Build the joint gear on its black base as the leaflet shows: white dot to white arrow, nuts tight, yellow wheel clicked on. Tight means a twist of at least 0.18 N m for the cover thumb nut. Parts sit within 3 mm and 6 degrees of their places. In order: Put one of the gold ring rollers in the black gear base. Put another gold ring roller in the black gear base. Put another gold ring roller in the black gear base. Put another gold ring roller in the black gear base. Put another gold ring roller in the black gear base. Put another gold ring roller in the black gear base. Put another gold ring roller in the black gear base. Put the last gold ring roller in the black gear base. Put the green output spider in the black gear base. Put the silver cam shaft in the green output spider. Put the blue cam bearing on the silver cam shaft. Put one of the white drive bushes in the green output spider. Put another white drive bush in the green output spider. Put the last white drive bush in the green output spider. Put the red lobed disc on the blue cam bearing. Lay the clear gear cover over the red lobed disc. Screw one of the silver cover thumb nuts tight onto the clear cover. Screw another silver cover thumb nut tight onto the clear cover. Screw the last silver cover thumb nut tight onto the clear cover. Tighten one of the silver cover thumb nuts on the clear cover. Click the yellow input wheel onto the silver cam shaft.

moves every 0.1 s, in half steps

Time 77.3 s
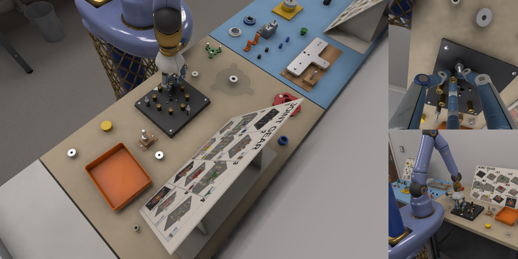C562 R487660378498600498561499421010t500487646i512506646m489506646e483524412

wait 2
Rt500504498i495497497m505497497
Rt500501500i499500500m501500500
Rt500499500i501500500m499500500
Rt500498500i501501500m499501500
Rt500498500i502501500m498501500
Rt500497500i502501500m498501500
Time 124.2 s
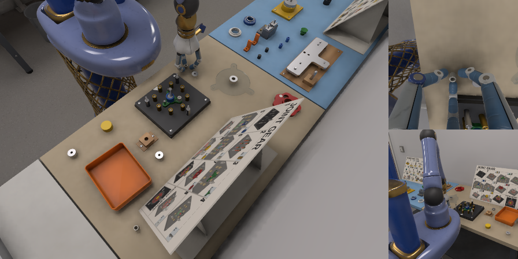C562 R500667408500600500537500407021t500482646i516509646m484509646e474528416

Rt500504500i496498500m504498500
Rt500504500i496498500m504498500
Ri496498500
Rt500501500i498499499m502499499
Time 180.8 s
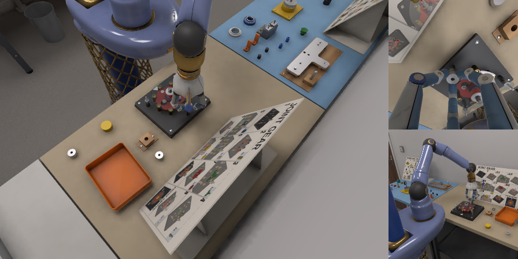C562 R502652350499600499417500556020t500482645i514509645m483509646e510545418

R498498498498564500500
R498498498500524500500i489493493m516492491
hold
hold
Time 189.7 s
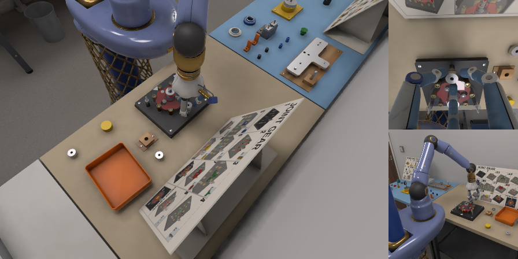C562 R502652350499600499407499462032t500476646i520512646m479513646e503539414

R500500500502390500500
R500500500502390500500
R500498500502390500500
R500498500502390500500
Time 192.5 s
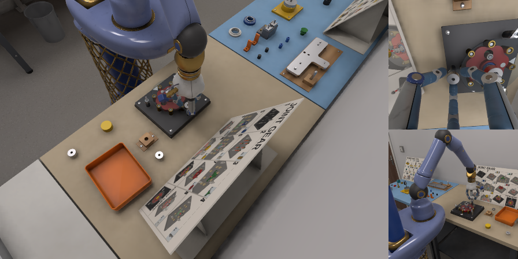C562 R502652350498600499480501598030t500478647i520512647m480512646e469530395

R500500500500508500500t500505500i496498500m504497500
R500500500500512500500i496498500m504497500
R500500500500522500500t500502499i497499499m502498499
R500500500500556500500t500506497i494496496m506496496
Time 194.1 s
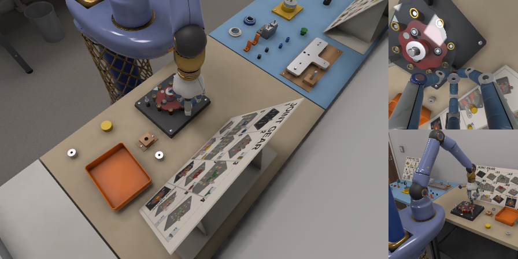C562 R502653350499600500586500449020t500483646i516508646m485510645e486531404

R498498496498608500500i484494492m511490493
R498498496498608500500
R498498496498610500500
R496498498498610500500e536514522
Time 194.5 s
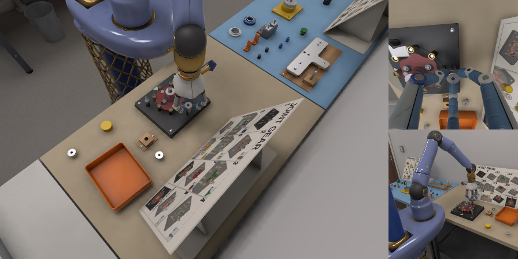C562 R502653350499600499513499401020t500482646i516508645m484509645e491533407

R496498498498608500500
R496498498498608500500
R496498496498608500500
R496498496498608502500
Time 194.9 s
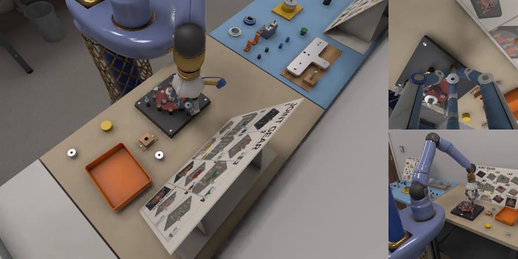C562 R502653350500600499446499416020t500481646i516508645m484508645e498536412

R496498498498608500500i486495493
R496498498498608500500
R496498498498610500500e537528519
R496498498498610500500
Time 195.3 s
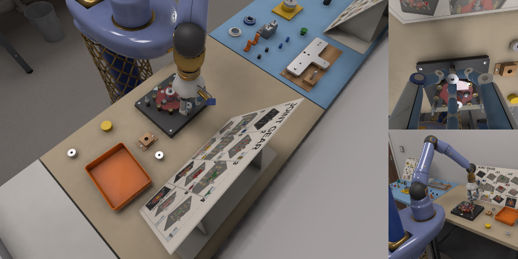C562 R502653350499600499400499490020t500481646i514508645m483508645e505541415

R496498498498608500500
R498498498500608500500t500514494i489494494m515493493
R498498498500600500500
R498498500500564500500
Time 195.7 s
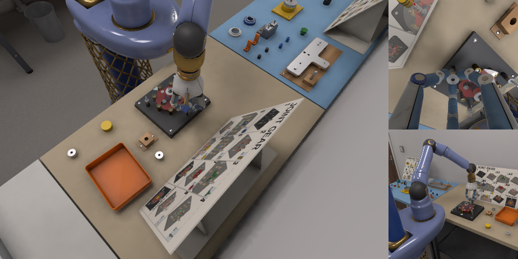C562 R502653350499600499422500563020t500483646i514509645m482509646e512547418

R498498500500524502500t500512495i489492494m516491492
R496498498500504502500t500509496i491492495m513492493
Rt500508496i493494495m512493494
Rt500507497i494495497m510495496
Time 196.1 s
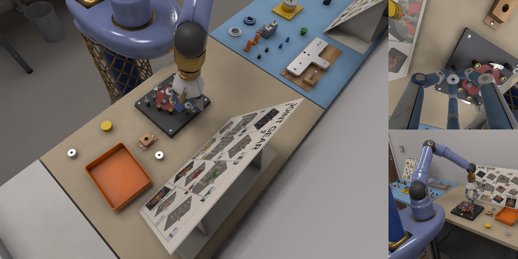C562 R502653350499600499429500571021t500483646i514509645m482510646e513548419

R498498498500500500500t500503499i498498499m503498499
Rt500499500i500501500m499500500
R498498500500496500500i501501500m499500500
R498500500500484500500t500498500i501501500m499501500e500500500
R498500500500448500500t500498500i502501500m499501500
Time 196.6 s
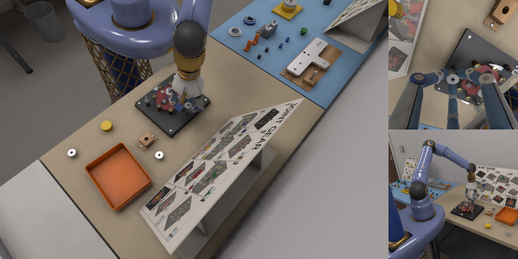C562 R502652350499600499428500569024t500481646i515510646m480510647e513548419

R498500500502410500500t500495500i505502500m497502499
R498500500502392500500t500495500i505502500m496503499
R500500500502390500500m498502500
R502498502502390500500t500498500i503501500m500500501
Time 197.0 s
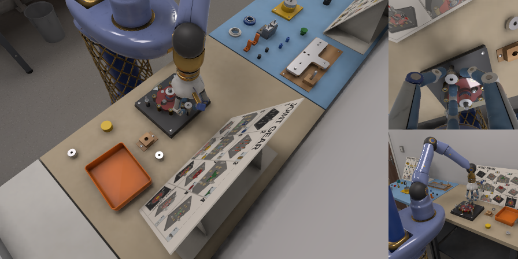C562 R502652350499600499401499512033t500476646i520512646m477513646e506542416

R500498500500390500500e471478486
R500500500500390500500i501500501
R500500502502390500500
R500498500502390500500
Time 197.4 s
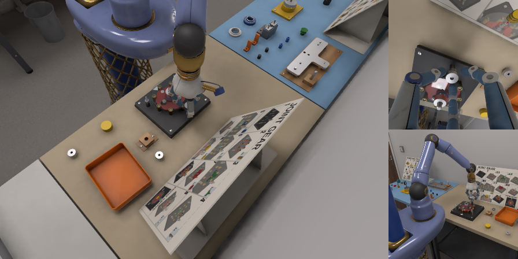C562 R502653350499600499423499436035t500475646i522513646m477512647e500537412

R500498500502390500500
R500500500502392500500
R500500500502392500500
R500498500502390500500
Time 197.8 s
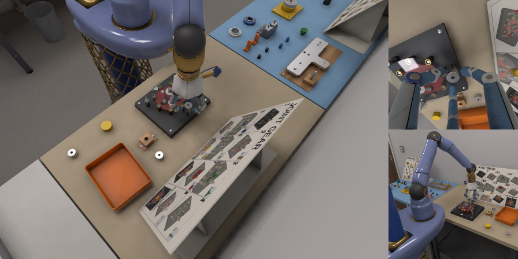C562 R502652350499600499503499400035t500475646i522512647m478512647e492534408

R500498500502390500500
R500500500502390500500
R500500500502390500500e477494488
R500500500502392500500
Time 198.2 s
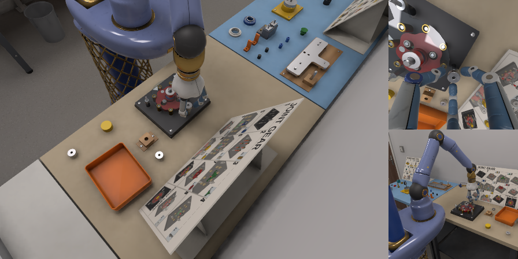C562 R502652350499600499568500427035t500475646i522512647m478512647e486532404

R500500502502392500500
R500500500502390500500
R500498500502390500500
R500498500500390500500
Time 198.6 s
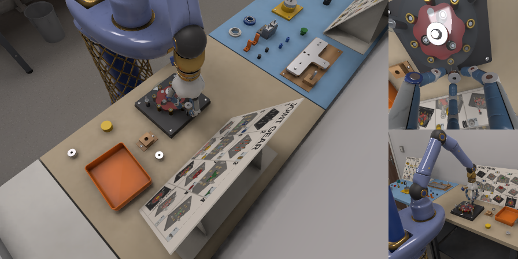C562 R502652350499600500600501509035t500475646i522512647m478512647e480531401

R500500502500390500500
R500500500502390500500
R500500500502390500500
R500500500502392500500
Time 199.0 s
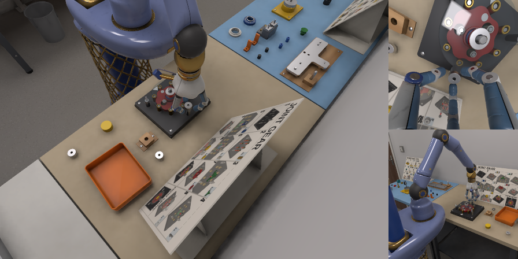C562 R502652350499600499562501579035t500475646i522512647m478512647e474530398

R500500500502392500500e479500487
R500500500502390500500
R500500502502398500500
R500498500500436498500
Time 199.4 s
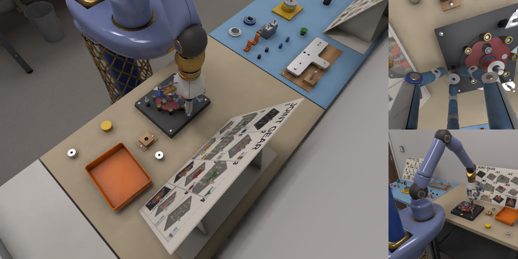C562 R502652350498600499488500599035t500475646i522512647m478512647e470530395

R500498500500476498500
hold
hold
R500500500500504500500t500503500i497498500m504498500
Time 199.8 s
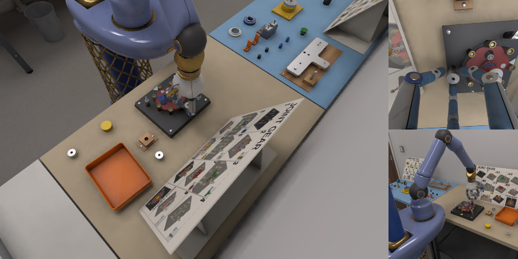C562 R502652350499600499477501597035t500475646i522512647m478512647e468530394

R500500500500508500500t500508500i495497500m505497500
R500502500500508500500t500510500i495497500m506497500
R500502500500508500500t500505500i495497499m506497499
R500500500500512500500t500501499m502499499
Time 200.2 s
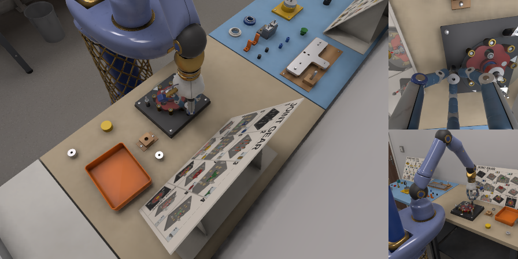C562 R502653350499600499481501598023t500482647i517510647m482510647e469530394

R500500500500522500500t500511494i486492492m515491491
R500500500500556500500t500521489i475486484m526484483
R500500500498590500500t500519490i477488485m524485484
R500498500498606502500t500521489i474486483m526483482
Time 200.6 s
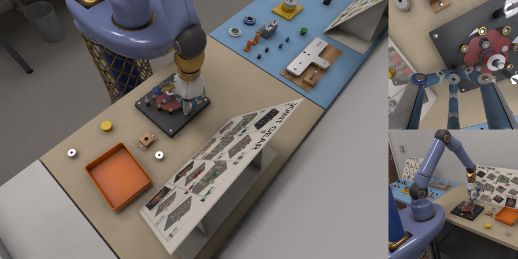C562 R502653350499600499512501599019t500483646i516508646m484510646e471530396

R500498500498610502500t500523487i471485480m529482479
R500500500498612500500t500526484i469483476m531480475e531500518
R500498500498612500500i468483475m532480475
R500498500500610500500
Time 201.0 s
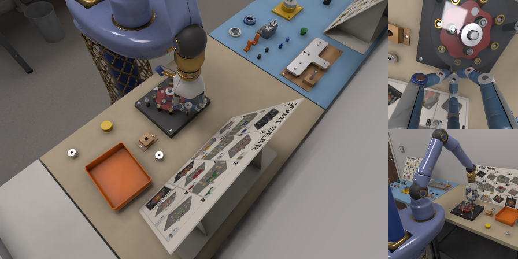C562 R502653350499600499580502560019t500484646i516508646m485510646e478530399

R500498498500608500500i468483476m531480475
R500498498498610500500
R500498498498610500500
R500498498498610500500e531506520
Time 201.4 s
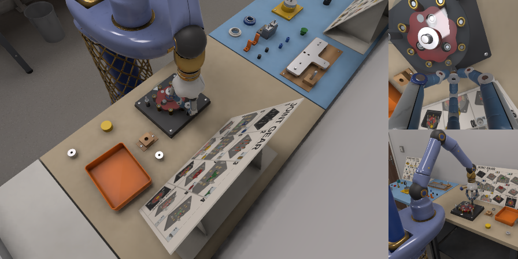C562 R502653350499600500596501473019t500484646i516508646m485510646e483531402

R500498498498610500500i468484476m530479476
R500498498498610500500
R498498498498610500500
R498498496498610500500
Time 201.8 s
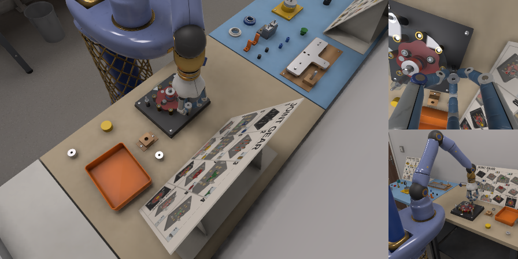C562 R502653351500600500547500412019t500484646i516508646m485509646e489532406

R498498496498612502500
R498498496498610500500
R498498496498610500500e536516522
R498498496498610500500
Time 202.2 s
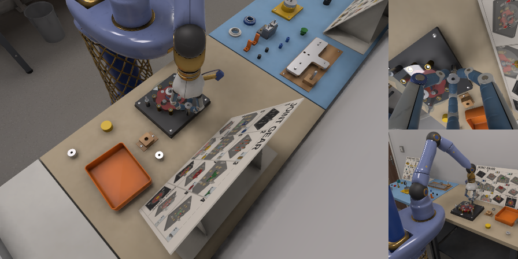C562 R502653351500600499468499405019t500483646i516507646m485508646e496535410

R498498496498610500500
R496498496498610500500
R496498496498612502500
R496498496498612502500
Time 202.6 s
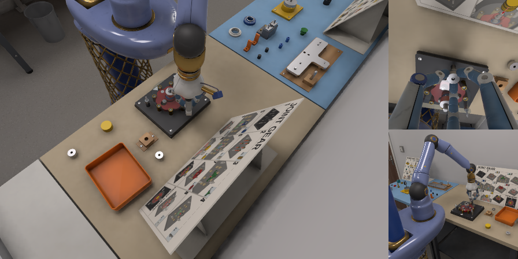C562 R503653351499600499409499458019t500483646i516506645m486510646e503539414

R496498496498604500500i466488476m528477475e535526520
R496498498498566500500i467492478m527473475
Ri468496480m524469476
Ri469499482m522468476
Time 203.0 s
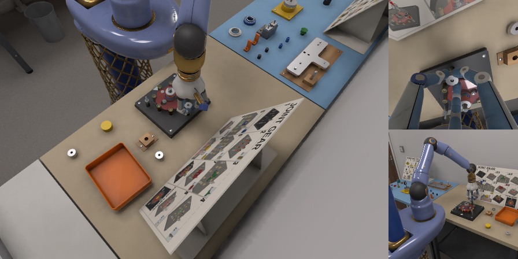C562 R502653350499600499400499507017t500483646i513499643m488516646e508543416

Rt500525486i473502485m521466477
R498498506500508500500t500524486i474504486m520466477
R496498506500546500500i474505487m519465477
R498498506500580500500t501523487i475506488m518464478
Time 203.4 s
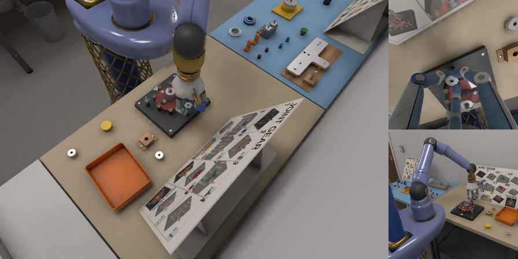C562 R502653349499600498402500521017t500483646i512499643m488516646e509544417

R500498506500562500500t501523487i475508489m517463478
Rt501523487i478503489
hold
Rt501524485
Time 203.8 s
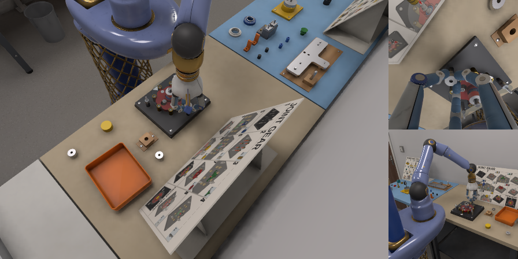C562 R501653349499600498411500546016t500483646i508507644m488515646e511546418

R505498508502506500500t501523486i482499490m517464478
R507500508502530500500i488492492
R507500508500552500500
R506498506500540500500t501525485i493489494m516464477
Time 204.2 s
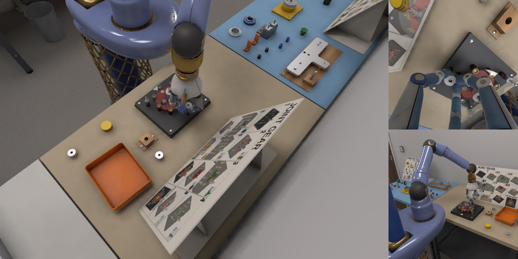C562 R501653350499600498423500563016t500482646i503512642m491515645e512547419

R508498503502516500500
Ri492489494m512464480
Ri492489494m510465481
Rt500519490i493492496m508472488
R508500503500502500500t500507497i497497498m503491497
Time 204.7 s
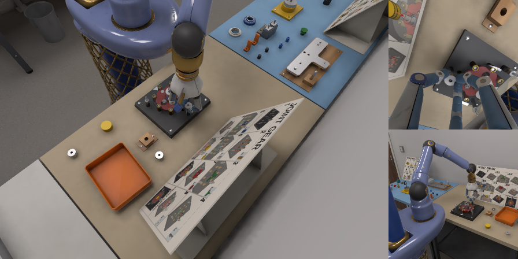C562 R501653350499600499428500569015t500482646i505511643m495515643e513548419

Rt500499500i500501500m499500500
R508500501502496500500t500499500i500501499m498500500
R506500502502482500500t500498500i500500499m497499500
R504500502502450500500t500498500i500499499m496498500
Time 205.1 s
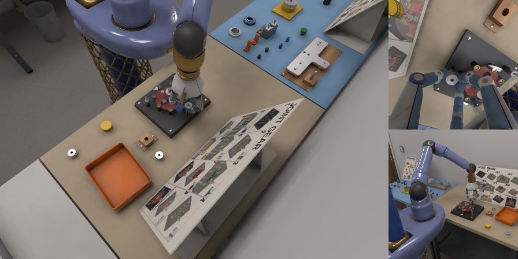C562 R502653350499600498427500568021t500480646i508515644m495519644e513548419

R502500502502420500500t500494500i506501500m492500501e481482489
R502502502502404500500i510501501m488499501
R500502502502402500500t500497500i513499502m487499502
R498500500502402500500i509498502m490495502
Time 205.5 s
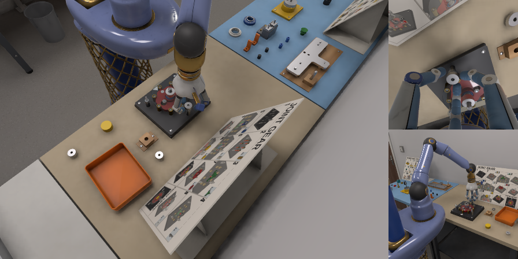C562 R502653350499600499400499509033t500475646i517515645m483518645e508543417

R498498500502402502500m495495501
R500500500502402502500
R500500500502402500500
R500498500502404500500e473482486
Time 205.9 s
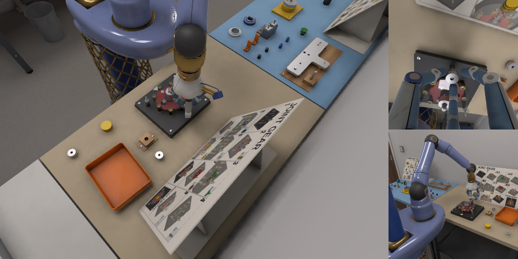C562 R502653350499600499420498440035t500475646i521513646m478513646e501538413

R500498502502410500500
R500500502500444500500
R498500500500480500500
hold
